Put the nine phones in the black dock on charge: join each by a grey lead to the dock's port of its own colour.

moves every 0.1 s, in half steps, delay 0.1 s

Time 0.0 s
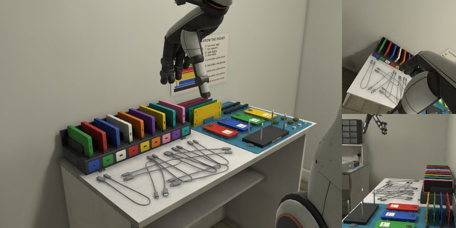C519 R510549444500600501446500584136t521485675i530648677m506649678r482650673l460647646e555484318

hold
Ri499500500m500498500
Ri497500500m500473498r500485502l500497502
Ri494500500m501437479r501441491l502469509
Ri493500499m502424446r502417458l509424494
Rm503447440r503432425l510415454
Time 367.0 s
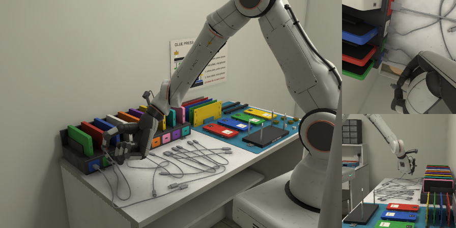C519 R445613482409511460512599499000t524552654i526579657m509564589r486561579l469559572e556499454

R464516547502480498500
R467522541502480498500
R473522534502484498500
R482518525502492500500
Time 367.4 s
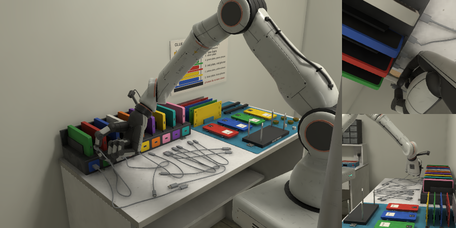C519 R437617491416513447514599502000t524552654i526579657m509564589r486561579l469559572e548509463

R491510513
R498504506
hold
R502498500500500500500
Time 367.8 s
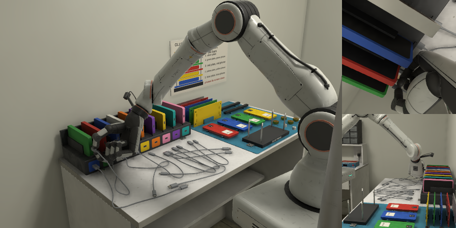C519 R435619494418514445514599503000t524552654i526579657m509564589r486561579l469559572e545514467

hold
hold
hold
hold
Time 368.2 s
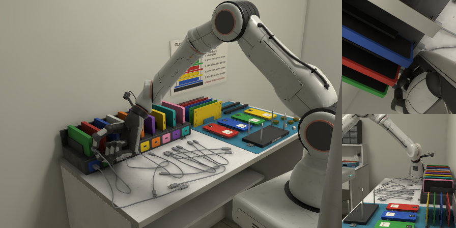C519 R435619494418514445515599503000t524552654i526579657m509564589r486561579l469559572e545514467

R502496500496500498500
R502496502492500495500
R502496504
R502496502498500500500
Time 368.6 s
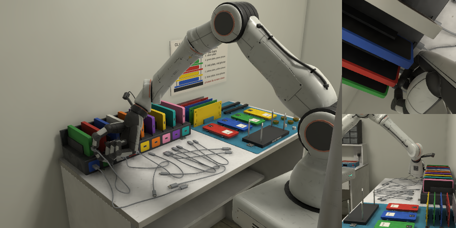C519 R435619494418514445517599500000t524552654i526579657m509564589r486561579l469559572e544515467

R500498502
R498498502t507528484i506475483
R500498504
R500496504500500500500
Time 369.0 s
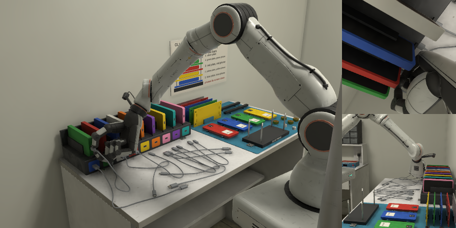C519 R434619495418514445517599500000t526552655i526579657m509564589r486561579l469559572e544516468

hold
R498498504
hold
R498498506
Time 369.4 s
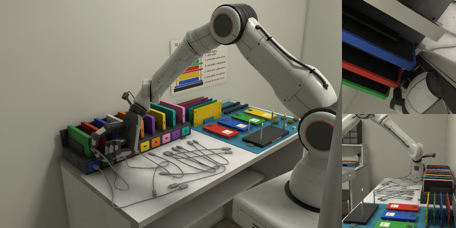C519 R434619495418514445517599500000t527552655i526579657m509564589r486561579l469559572e544516468

R495498508
R502498500
Rt503527483
hold
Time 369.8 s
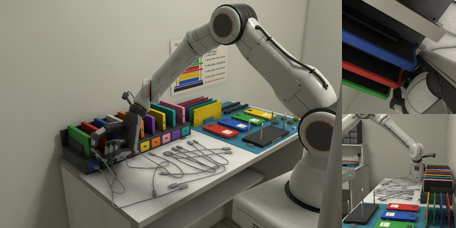C519 R434619495418514445517599500000t528552655i526579657m509564589r486561579l469559572e544516468

hold
hold
hold
hold
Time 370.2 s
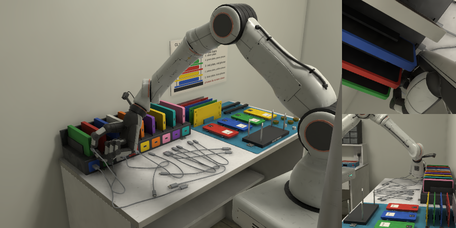C519 R434619495418514445517599500000t527552655i526579657m509564589r486561579l469559572e544516468

hold
hold
hold
R504496498
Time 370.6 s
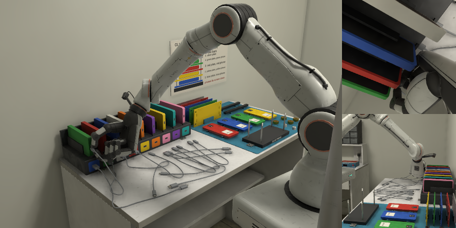C519 R434619495418514445517599500000t527552655i526579657m509564589r486561579l469559572e544516468

R508496495
R511496491
R515498485
R524498474
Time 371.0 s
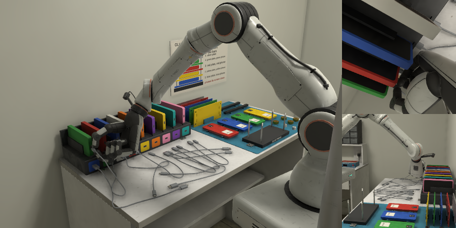C519 R435619494418514445517599500000t527552655i526579657m509564589r486561579l469559572e545515468

R533498467t502527482
R524496476
hold
hold
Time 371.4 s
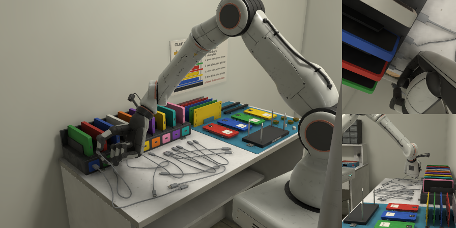C519 R440619489418514445517599500000t527552655i526579657m509564589r486561579l469559572e547510465

hold
hold
hold
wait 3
R504492496506500495500
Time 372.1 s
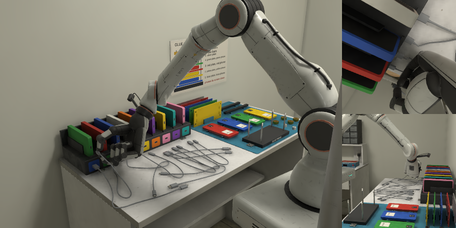C519 R440619489418514445517599500000t527552655i526579657m509564589r486561579l469559572e547511465

R508488495513500489500t501527482
R513484493519498484500
R516488495526500478500
R518488499528502476500
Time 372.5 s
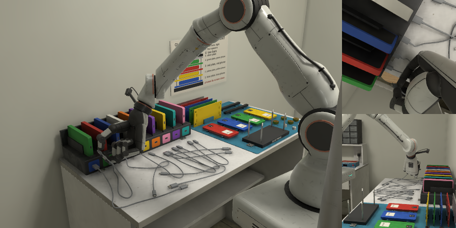C519 R442618488420528447526596510000t527552655i526579657m509564589r486561579l469559572e549507461

R522492502528502476500
R524498506528502476500
R523500508528502476500
R525506510526502476500
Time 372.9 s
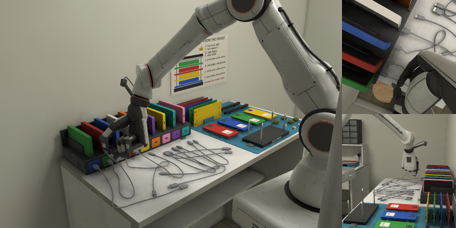C519 R447619490426551456542586529000t527552655i526579657m509564589r486561579l469559572e551501452

R527510514524504474500
R529514516524504472500
R527514516522504472500
R527518516521506470500
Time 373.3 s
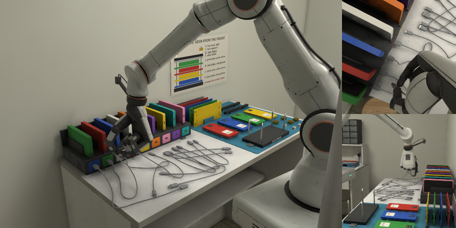C519 R453622494437571469558570542000t527552655i526579657m509564589r486561579l469559572e551499448

R525518516521506468500t500527481
R525518516519506467500
R523518514519506469500
R523520512517508467500
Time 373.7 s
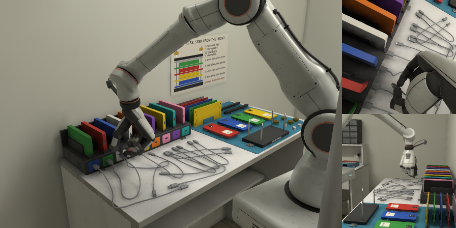C519 R459627498454587482573549547000t527552655i526579657m509564589r486561579l469559572e545502447

R521518510517508467500
R520516506515508467500
R518516501513508467500
R516520499513508467500
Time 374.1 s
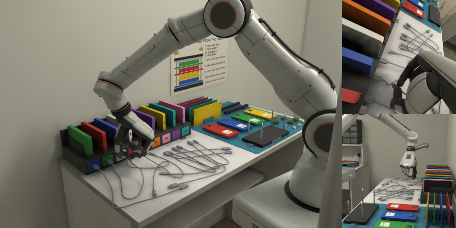C519 R464631501476597494585524547000t527552655i526579657m509564589r486561579l469559572e537509447

R514524497511510467500
R506524498510508471500
R500522502508504479500
R502522496505502488500
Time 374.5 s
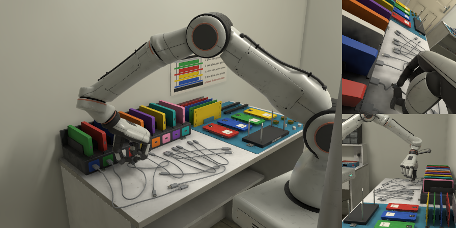C519 R467636501497600503590502543000t527552655i526579657m509564589r486561579l469559572e526520447

R507524489
R507520487
R507516489
R504508494
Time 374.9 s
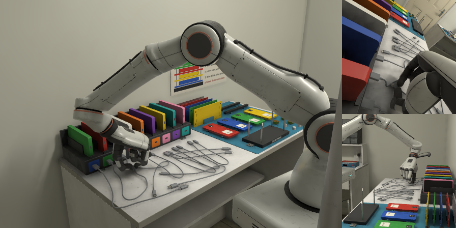C519 R467641499500600504590498543000t526552655i526579657m509564589r486561579l469559572e523525447

hold
hold
Rt499521488i504480488
R502500498t500508496i502493496
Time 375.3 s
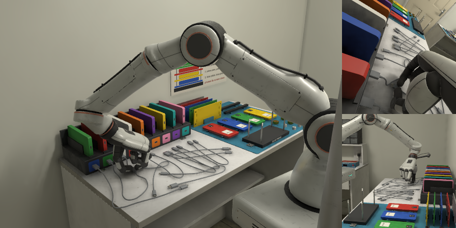C519 R468642499500600504590498543000t526552655i526579657m509564589r486561579l469559572e523525446

R502502498t501499500i500500499
Rt501498500i499501499
Rt501497500i499502500
R502498498504502500500t500497500i499503500
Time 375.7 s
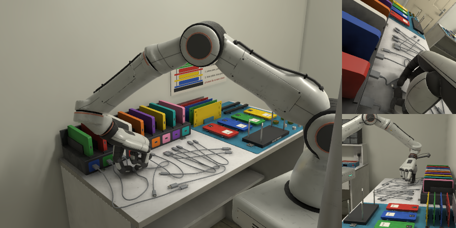C519 R468642499500600504590498543000t526551654i526580656m509564589r486561579l469559572e522525446

R502496498506504498500t500494500i499507500m500499503r500499502l500499502
R502498498508506499500t499495500i499507500m500499508r500496504
R502502498508506499500m500497510r500497509l501497507
Ri500501500m500499510r500499506l501499504
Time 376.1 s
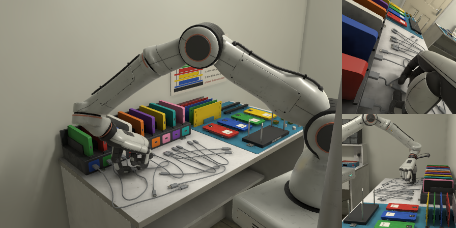C519 R468642499501600509592495539008t526546654i525588657m509562594r486558582l468558574e522526446

Rm500500508r500500504l501498507
Rr500500503l501499506
Rm500500503
Rm500500502r500500503
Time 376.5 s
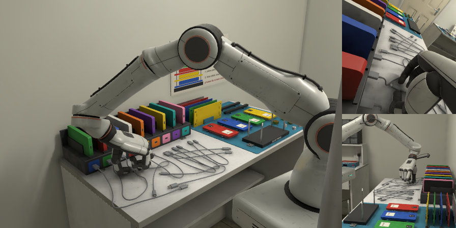C519 R468643499502600510592495538009t525545654i525588657m509562604r486557589l470555583e521527445

R502500500t499501501r500500503l500500501
R502502500r500500503
R502502498t499500500
R504504498
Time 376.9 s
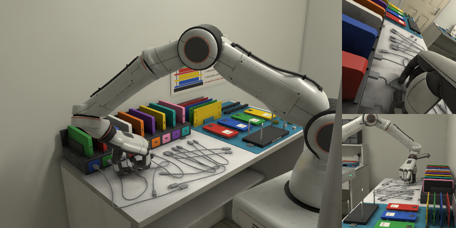C519 R467643499502600510592495538008t525546655i525588657m509561605r486557593l469555584e521527445

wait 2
Rt500502501i500497500
R504504500500496500500t500504501i501495500
R504504500502492500500i501495500
Rt500503501i501495500
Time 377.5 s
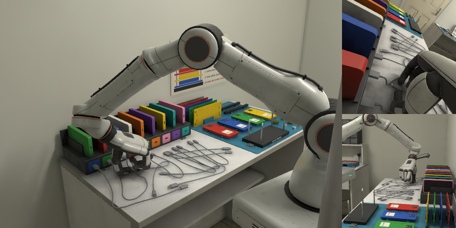C519 R467643499501600510591495540004t524548654i526585657m509561605r486557593l469555584e521527445

R506506500500498500500t500502501i500495500
Rt500502501i500495500
R506504500t500503501i500495500
Rt500500499i500499499l501500500
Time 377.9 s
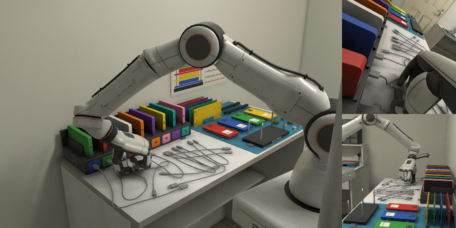C519 R467643499500599510591496542000t524550655i526580657m509561605r486557593l469555584e522526445

Rt500502498i500497497m500500497r500500498l501500498
Rt501504498i501495497m500499495r500500496l501501496
Ri501496498r500500496
Rt501505499i501495499m500500495r500500496l501501496
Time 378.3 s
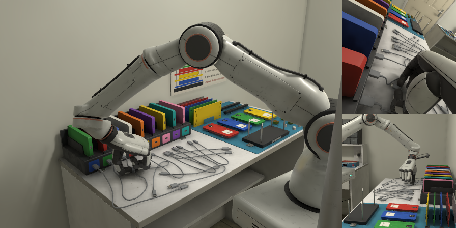C519 R467643499500599510591495542000t525550653i526578656m509561602r486557590l470556581e522526445

Rm500500495r500500496l501501497
Rm500500496r500501496l501501497
R504498498t500506499m500500496r500501496l500501497
R504494498500498500500m500500496r500501496l500501497
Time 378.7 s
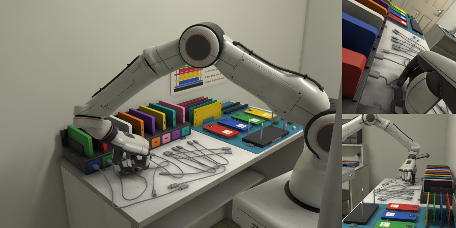C519 R467643499500599510591495542000t525550654i526578656m509561596r486558586l470557577e522526445

R508486497500490500500i501495497m500500496r499501496l500501497
R514476495502480500500m500501497r499501497l500501497
R522472496504472502500
R532474497504466504500t501505497m500502498r500502498l500501498
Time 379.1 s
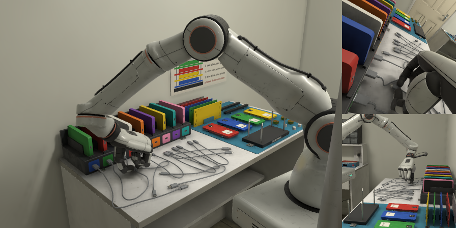C519 R469640498499599511586495551000t524551655i526578657m509562591r486559581l469559573e524522443

R543480493504466502500
R553484490504466502500
R559488489504466500500
R565488489504466500500
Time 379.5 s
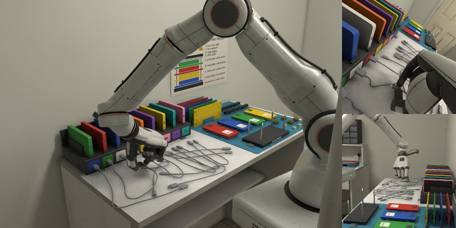C519 R478637497494599512569496572000t524550654i527578656m509563590r486560580l469560572e535508439

R567490487504466500500
R567492487502466502500
R561496489502466502500
R555500490502466502500
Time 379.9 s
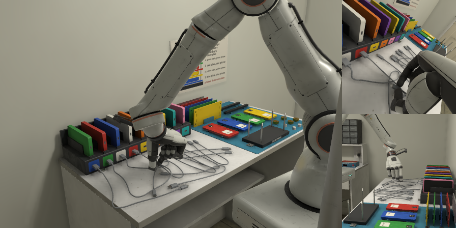C519 R492635495489599512548495587000t524550654i527578656m509563590r486560580l469560572e549496435

R547504494502466502500
R534506497502468504500
R522506496500472504500
R512504497500480502500
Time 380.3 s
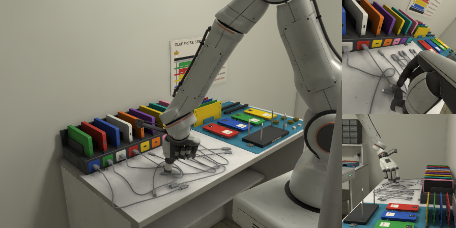C519 R500636493484598509525495597000t524550654i527578656m509563590r486560580l469560572e560491433

R506502498500490502500
hold
hold
hold
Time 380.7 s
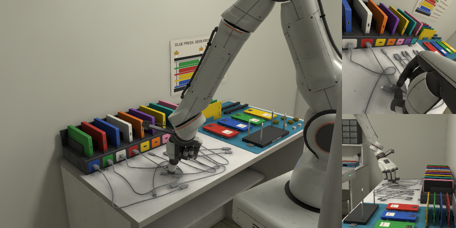C519 R501637493482598508518495598000t524550654i527578656m509563590r486560580l469560572e562489433

R492498501500500500500
R478500502496498500500
R470506502
R474512502498498500500
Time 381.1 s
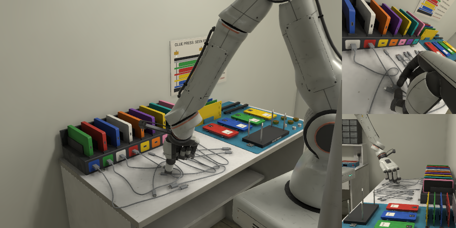C519 R497637493482598506517497598000t524550654i527578656m509563590r486560580l469560572e561490433

R482514501
R490512501
R496510502
R500508500
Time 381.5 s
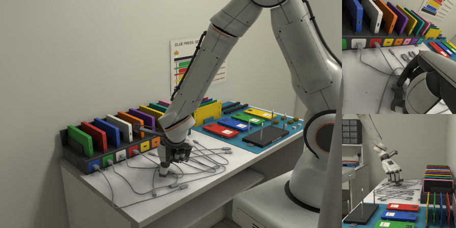C519 R494640493482598506516497599000t524550654i527578656m509563590r486560580l469560572e557492435

R502506500
hold
R504502500
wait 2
R502504498t500505499i500495498m500501499r499501499
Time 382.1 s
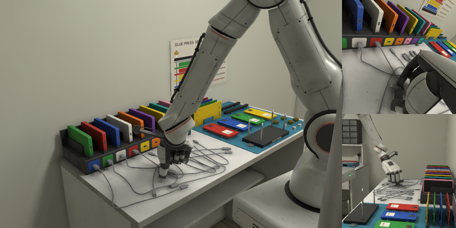C519 R493641493482598506516497599000t524550654i527578656m509563590r486560580l469560572e555493435

Rt500504499i500496498
R504506500i500496499m500500501r500501500l500499501
R504506500t501503500m500499502r500500502l501499502
R504508498i500497500m500499503
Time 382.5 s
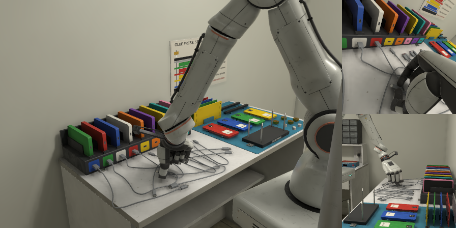C519 R493642493482598506516497599000t524550654i526578656m509564589r486561579l469560572e555493435

R504510498t500503500m500499503r500499503l501499502
R504512498m500500503l501499502
R504514498m500500503r500499502l501499502
Ri500498500r500499502l501499502
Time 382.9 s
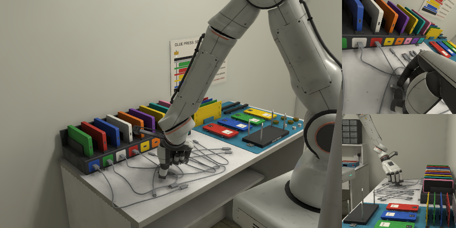C519 R493642493482598506516497599000t524550654i526578656m509563593r486560583l469558575e555493435

Rm500500502
hold
hold
R502500500500500500500r500500501l500500501
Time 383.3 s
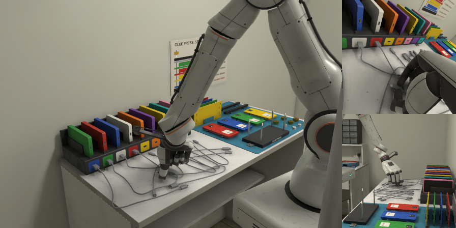C519 R493642493482598506516497599000t524550654i526578655m509563595r486559585l470557577e555493436

Rm500500501
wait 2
R502500500
R502498500
hold
